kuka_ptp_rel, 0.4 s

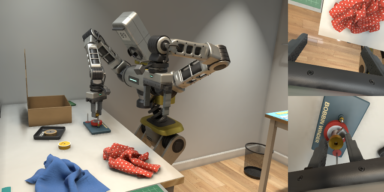R joints 137 7 -126 118 -51 51 140, 313 -15 81, 0 0 -100, 86 51 0, 36. L joints 25 126 -16 101 124 -96 0, 280 485 249, 0 0 -100, 0 -100 0, 110. Torso joints 319. Base. Camera 736 1173 477, -50 -84 -23, -86 50 5

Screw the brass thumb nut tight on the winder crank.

R: PTP_REL {A1 2.26, A2 2.55, A3 2.63, A4 -1.05, A5 3.11, A6 4.76, A7 -2.28}
R: GRIP(40.2)
